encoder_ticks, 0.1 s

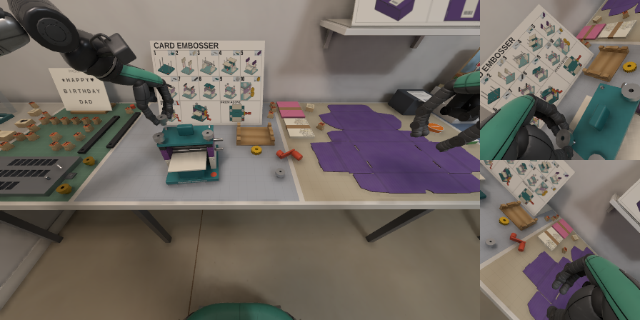R joints 110 99 -64 129 -84 80 -160, 421 -338 213, 0 0 -100, 98 20 0, 24, tips 15 27 125, 23 66 126, 6 67 126, -10 41 66, -21 39 59. L joints 122 63 -93 108 88 -65 23, 570 205 163, -1 0 -100, -92 40 1, 19, tips 15 -27 124, 24 -62 125, 7 -62 125, -10 -43 56, -22 -41 51. Torso joints 149. Base. Head 0 32. Camera 199 0 386, 69 0 -72, 0 -100 0
3294,3177,1318,3514,1096,2953,233,24,15,27,125,23,66,126,6,67,126,-10,41,66,-21,39,59,3436,2768,987,3273,3045,1307,2313,19,15,-27,124,24,-62,125,7,-62,125,-10,-43,56,-22,-41,51,149,0,0,2048,2047,2408

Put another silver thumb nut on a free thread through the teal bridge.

3294,3177,1317,3514,1096,2952,233,24,15,27,125,23,66,126,6,67,126,-10,41,66,-21,39,59,3427,2767,994,3268,3043,1306,2306,4,16,-42,120,22,-53,122,6,-55,123,-11,-43,56,-21,-41,51,150,0,0,2048,2048,2408
